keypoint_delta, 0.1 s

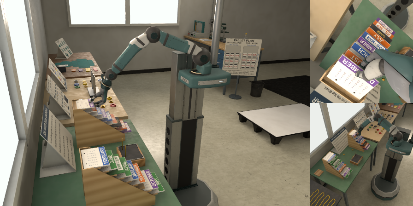R -399 653 1554, -88 44 -19, 42 89 16, 0, tips 15 40 124, 20 55 125, 5 56 125. Base. Camera 1750, 1 38 92, 100 -2 0

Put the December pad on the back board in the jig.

R518514505492473500484467499t502520492i500487495m500495498 B500500500
